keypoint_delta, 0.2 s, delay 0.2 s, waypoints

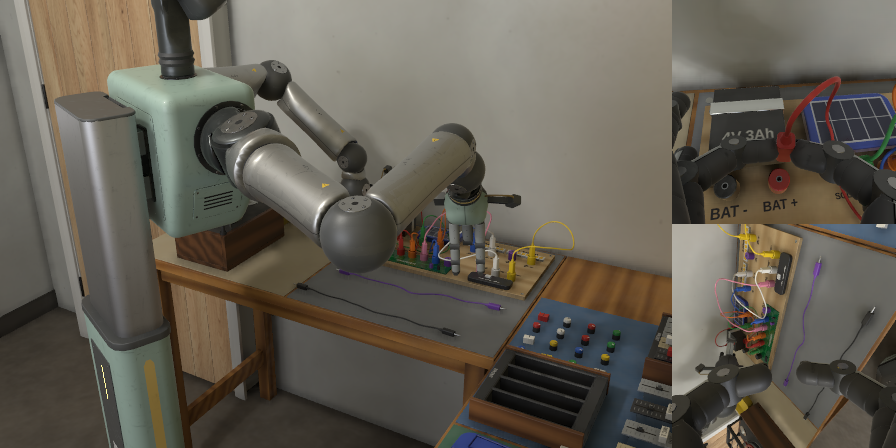R 246 566 1280, 21 71 68, -10 70 -70, 16, tips 0 -18 129, 23 102 130, 0 16 131, -23 102 129. L 160 765 1811, 55 55 62, 75 0 -66, 6, tips 0 13 128, 23 -75 146, 0 -11 130, -23 -76 146. Base. Camera 849, -1 40 92, 100 3 0

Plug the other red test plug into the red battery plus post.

R500500500501497503500504496t500500500i500501499m500501500r500500500 L495516495495498504505498496t500492496i500498499m500515490r500500499 B500500500
